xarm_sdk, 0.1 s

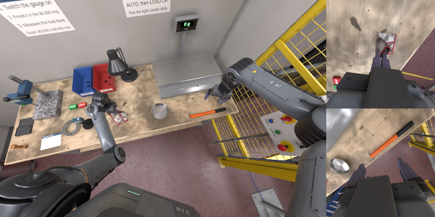R 604 -216 268, 0 0 -100, 0 -100 0, 94. L 382 445 115, -4 -4 -100, -78 -62 6, 7. Base. Camera 214 15 902, 35 10 -93, 27 -96 0
right.set_servo_cartesian([603.8, -215.6, 267.6, 180.0, 0.0, 0.0])
right.set_gripper_position(850)
left.set_servo_cartesian([382.4, 444.7, 115.1, 176.7, 0.0, -51.5])
left.set_gripper_position(65)
base.move(0.0, 0.0, 0.0)

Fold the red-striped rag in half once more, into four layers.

right.set_servo_cartesian([603.7, -215.7, 267.6, 180.0, 0.0, 0.0])
left.set_servo_cartesian([409.6, 465.8, 100.2, 175.7, -0.1, -51.5])
left.set_gripper_position(63)
base.move(-0.2, 0.0, 0.0)
